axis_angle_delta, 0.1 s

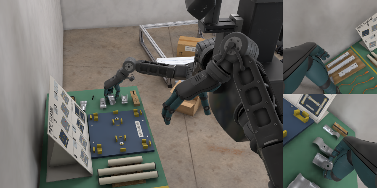R 435 -570 778, 0 -1 -100, 100 2 0, 15, tips 15 26 124, 15 68 125, 6 44 66, -10 41 58. L 293 246 1296, 0 0 -100, -100 0 0, 96, tips 15 12 123, 21 -106 124, 4 -106 125, -13 -107 122. Base. Camera 544 908 1848, -15 -80 -58, -99 17 2

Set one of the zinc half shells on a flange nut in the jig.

right position: 0.0 0.0 0.4; gripper: 0.0; thumb: 0.1 1.2 -0.3; index: 0.2 -1.2 -0.3; middle: 0.0 0.0 -0.3; ring: 0.0 0.1 -0.2
left position: 0.0 0.0 0.0
base: 0.0 0.0 0.0
